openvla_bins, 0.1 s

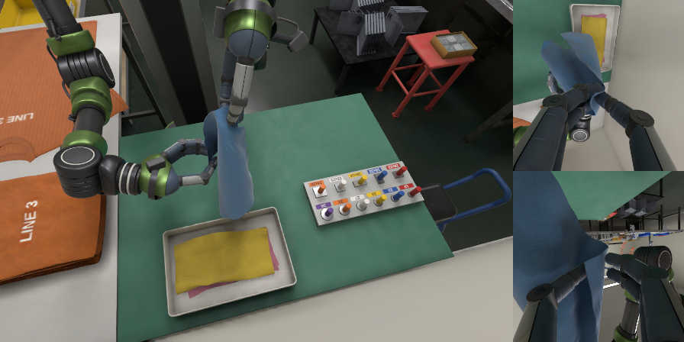R -104 -33 557, 76 -38 53, -61 -70 37, 19, tips 0 -18 145, 12 17 147, -12 18 147. L -37 -89 392, -22 79 57, 16 61 -78, 0, tips 0 3 146, 12 -5 147, -12 -8 148. Base. Camera 707, 0 -46 -89

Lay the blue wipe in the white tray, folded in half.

128 128 128 128 128 128 19 128 129 128 128 127 128 128 127 128 128 128 128 128 128 128 0 128 128 128 128 128 128 128 128 128 128 128 128
